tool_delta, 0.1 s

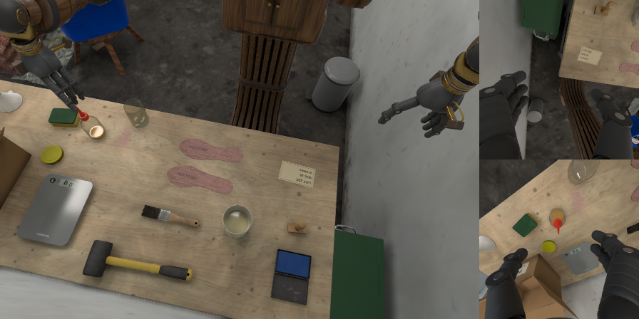R -495 674 523, -2 100 -8, 80 -4 -60, 104, tips 0 -62 145, 23 59 147, 0 59 147, -23 102 129. L 461 592 386, -10 99 -3, -99 -9 8, 104, tips 0 62 145, 23 -59 147, 0 -59 147, -23 -59 147. Camera 936, 4 91 42, 100 -4 0

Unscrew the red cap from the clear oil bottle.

R504497526503504500485t500506500i500489500m500489500r500500500 L510474507491503487492t500495500i500504500m500504500r500504500
